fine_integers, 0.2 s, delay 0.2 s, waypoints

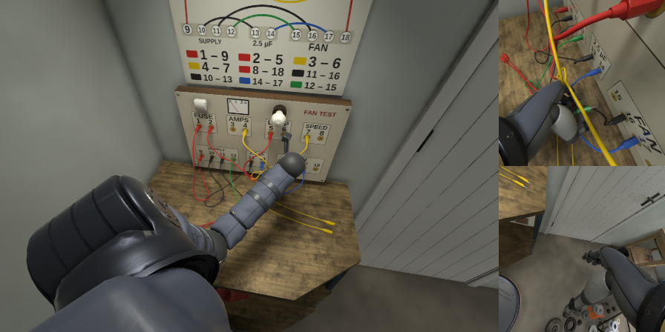R 361 -193 160, -14 -6 -99, 98 10 -14, 96, tips 15 -12 123, 21 106 124, 4 106 125, -13 107 122, -28 104 102. L 543 396 95, 60 -2 -80, 54 -73 41, 1, tips 17 -35 106, 19 -57 108, 7 -45 64, -10 -43 57, -22 -41 52. Base. Head 49 46. Camera 103 62 728, 46 53 -72, 76 -65 0
36078,-19254,16023,-20552,-22833,2074,9600,1500,-1207,12306,2110,10567,12423,396,10634,12532,-1254,10672,12162,-2815,10439,10221,54258,39598,9497,25843,10048,8454,138,1727,-3463,10639,1870,-5741,10811,662,-4460,6418,-1002,-4262,5689,-2171,-4120,5195,0,0,0,8597,7987

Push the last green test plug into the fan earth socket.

36045,-19254,15983,-20545,-22827,2079,9600,1492,-1200,12307,2113,10562,12425,393,10631,12533,-1256,10666,12164,-2815,10434,10224,55950,40984,8989,25563,10877,8639,0,1835,-3892,10484,1945,-5304,10657,664,-4467,6451,-1008,-4267,5673,-2194,-4101,5169,48,0,9,8572,7983
